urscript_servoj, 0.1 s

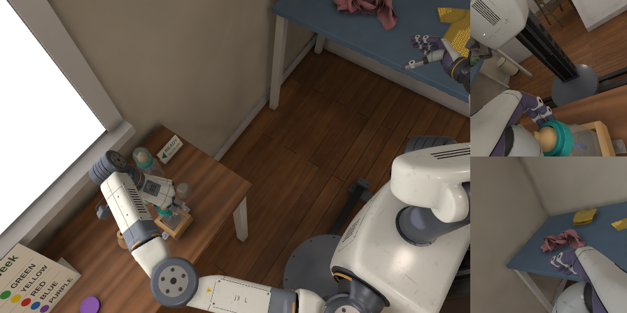R joints -42 29 100 141 -107 76 -100, 250 -548 289, 86 16 -48, 19 -98 1, 96, tips 15 -12 123, 21 106 124, 4 106 125, -13 107 122, -28 104 102. L joints 93 28 -91 49 120 -116 -131, 586 236 154, 2 -4 -100, 93 36 0, 46, tips 17 -15 125, 24 -76 125, 6 -76 126, -10 -43 56, -22 -42 51. Torso joints 606. Base. Camera 214 330 1083, 29 -33 -90, -80 -60 -5
servoj([-0.7367, 0.5009, 1.7368, 2.4616, -1.8750, 1.3273, -1.7495]) # right
rq_move(0) # right
set_thumb([0.015, -0.012, 0.123]) # right
set_index([0.021, 0.106, 0.124]) # right
set_middle([0.004, 0.106, 0.125]) # right
set_ring([-0.013, 0.107, 0.122]) # right
set_little([-0.028, 0.104, 0.102]) # right
servoj([1.6178, 0.4852, -1.5904, 0.8630, 2.1029, -2.0260, -2.2885]) # left
rq_move(133) # left
set_thumb([0.017, -0.015, 0.125]) # left
set_index([0.024, -0.076, 0.125]) # left
set_middle([0.006, -0.076, 0.126]) # left
set_ring([-0.010, -0.043, 0.056]) # left
set_little([-0.022, -0.042, 0.051]) # left
set_torso([0.606])
set_base([0.000, 0.000, 0.0000])

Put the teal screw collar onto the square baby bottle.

servoj([-0.7380, 0.5069, 1.7337, 2.4665, -1.8806, 1.3293, -1.7404]) # right
servoj([1.7193, 0.4013, -1.9148, 0.8161, 2.1888, -2.0349, -2.6057]) # left
rq_move(173) # left
set_thumb([0.015, -0.033, 0.122]) # left
set_index([0.023, -0.068, 0.124]) # left
set_middle([0.006, -0.067, 0.123]) # left
set_base([0.000, 0.000, -0.0002])
